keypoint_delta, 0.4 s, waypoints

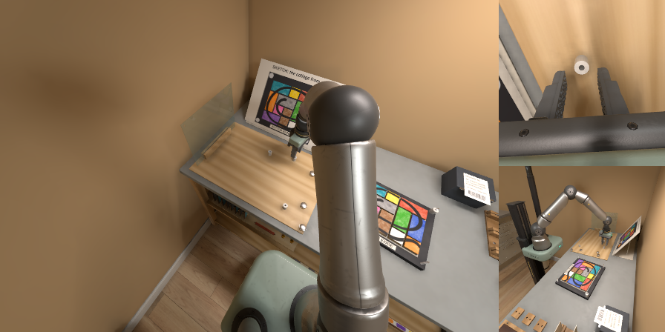R 203 628 509, 0 100 0, -66 0 -75, 32. Base. Camera 690, 0 82 57, 100 0 0

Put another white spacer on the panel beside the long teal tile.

R501534499
